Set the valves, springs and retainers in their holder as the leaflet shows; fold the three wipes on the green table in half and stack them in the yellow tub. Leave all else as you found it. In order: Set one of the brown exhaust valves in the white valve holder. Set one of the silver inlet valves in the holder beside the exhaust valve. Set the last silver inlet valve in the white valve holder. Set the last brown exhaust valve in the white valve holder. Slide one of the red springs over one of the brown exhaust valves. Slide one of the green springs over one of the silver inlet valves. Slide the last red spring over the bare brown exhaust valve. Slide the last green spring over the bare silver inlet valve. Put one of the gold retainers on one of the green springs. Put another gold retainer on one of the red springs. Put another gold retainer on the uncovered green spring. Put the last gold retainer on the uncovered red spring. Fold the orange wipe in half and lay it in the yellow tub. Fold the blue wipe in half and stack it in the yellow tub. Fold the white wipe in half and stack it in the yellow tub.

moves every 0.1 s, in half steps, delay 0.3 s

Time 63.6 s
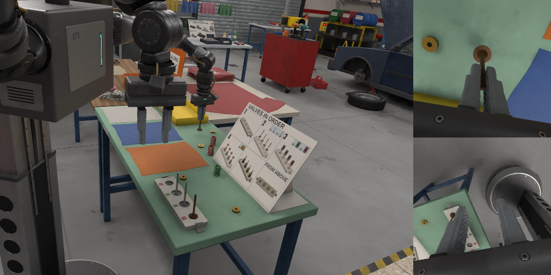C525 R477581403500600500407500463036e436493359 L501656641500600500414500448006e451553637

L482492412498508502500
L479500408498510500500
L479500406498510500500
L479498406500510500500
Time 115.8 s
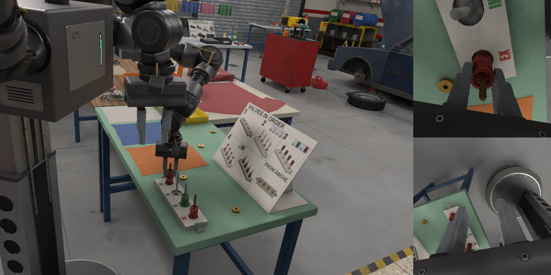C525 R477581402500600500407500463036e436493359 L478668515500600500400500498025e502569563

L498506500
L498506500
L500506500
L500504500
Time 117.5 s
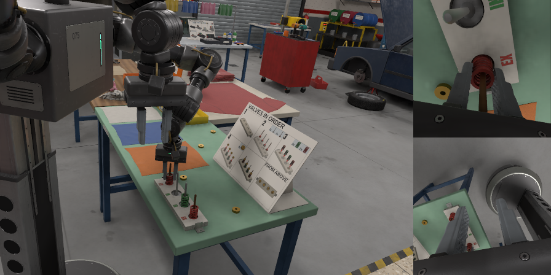C525 R477581402500600500407500463036e436493359 L478672515500600500400500498025e501573563

hold
hold
hold
L500500500500500500521
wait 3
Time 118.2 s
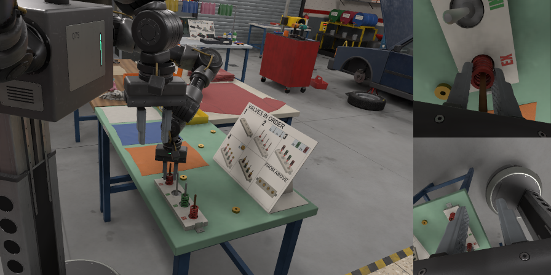C525 R477581402500600500407500463036e436493359 L478672515500600500400500498025e501572563

hold
hold
hold
hold
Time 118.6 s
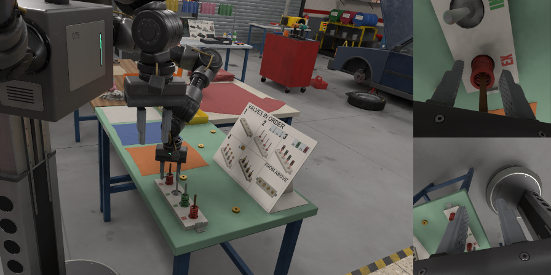C525 R477581402500600500407500463036e436493359 L478672515500600500400500498046e501572563

L498480500
L498456500
L500432500
L500420502
L503416506
L504424513
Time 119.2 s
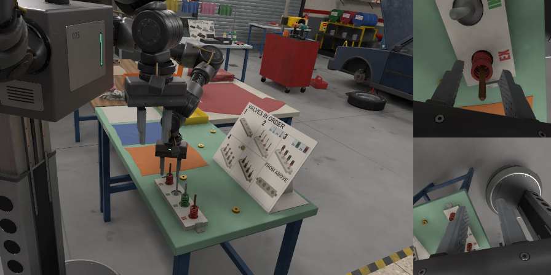C525 R477581402500600500407500463036e436493359 L478666515500600500400500498046e502569563

L511448537498496500500
L519472560496490499500
L522492577494486499500
L526500587494486499500
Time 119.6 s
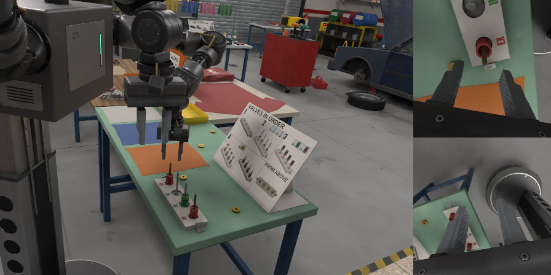C525 R477581402500600500407500463036e436493359 L478650517500600500400500498046e504556564

L526504587494486499500
L526502585494488499500
L526502585494488499500e436490609
L526502585493486497500
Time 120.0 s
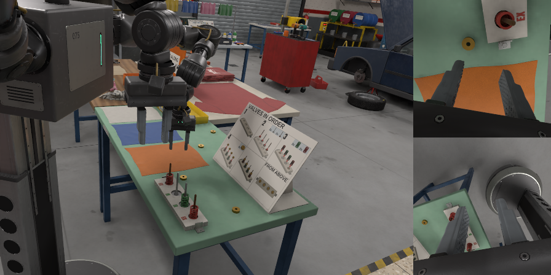C525 R477581403500600500407500463036e436493359 L483648533501600495401501489046e498553586

L528502586495486497500
L526500587496486499500
L526500587494488499500
L528502586493486497500
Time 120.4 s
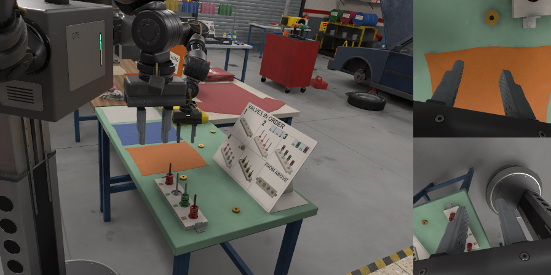C525 R477581402500600500407500463036e436493359 L489648550503600491402501479046e486552609

L528502586493486497500
L526500585494486499500
L526500587494486499500
L528502586495488497500
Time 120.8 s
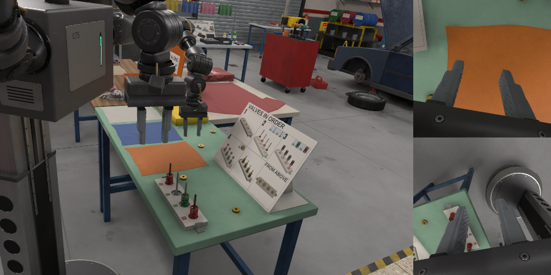C525 R477581402500600500407500463036e436493359 L494649568505599487405501470046e470552625

L529502582495488497500
L535504579494486499500e472496515
L547506569494488499500e492492503
L563508556495492497500e515500493
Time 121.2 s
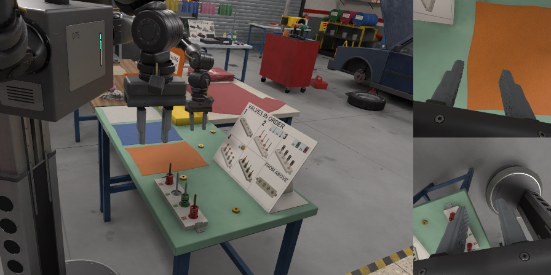C525 R477581402500600500407500463036e436493359 L500649586508598483408501461046e456552634

L573510544495494495500e530506486
L581512542493494495500
L583512542493494495500
L580514540495494497500
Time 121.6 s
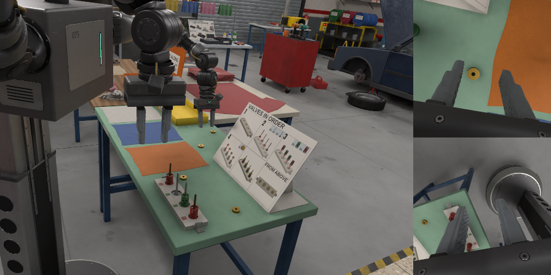C525 R477581403500600500407500463036e436493359 L511650599510597479411500455046e454551635

L578516537495494497500
L575520533495494495500
L561532521497494496500
L547542510
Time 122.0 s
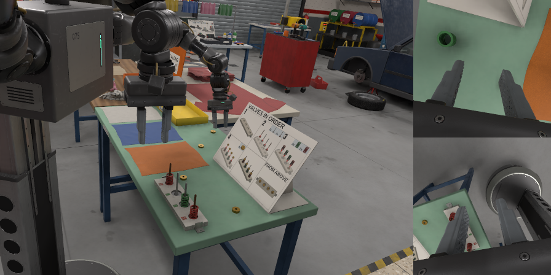C525 R477580403500600500407500463036e435493359 L527653608513596475413499451046e463553630

L531542503
L518532501
L508516499
hold
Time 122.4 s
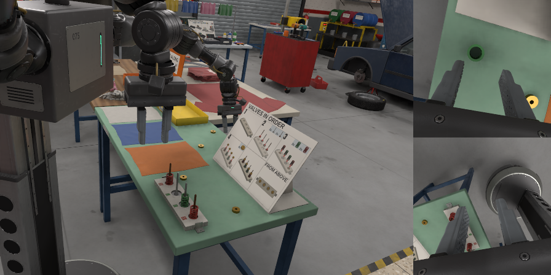C525 R477581402500600500407500463036e435493359 L539660612516595473414500449046e473560621

hold
hold
hold
L502508500
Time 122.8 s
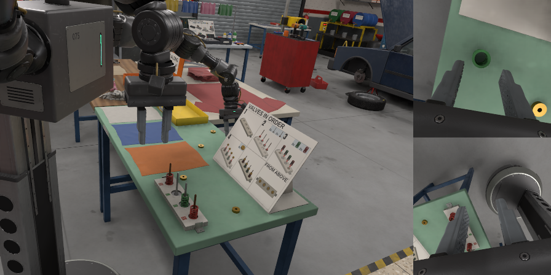C525 R477581402500600500407500463036e435493359 L541663612516595474414500448046e477563617

L503518495
L504530491
L508538490
L508536490
L506534491
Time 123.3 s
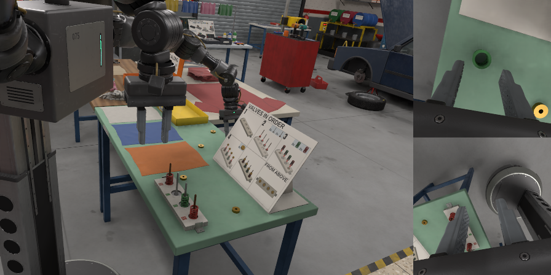C525 R477581402500600500407500463036e436493359 L541665611516595474414500448046e477564617

L505526495
L503516495
L500508500
hold
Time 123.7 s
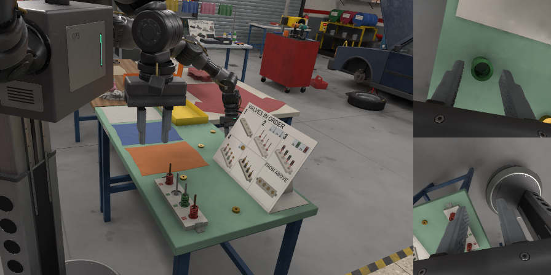C525 R477581402500600500407500463036e435493359 L543672609516595474414500448046e480570612

L500500500
hold
hold
L500498500500500500460
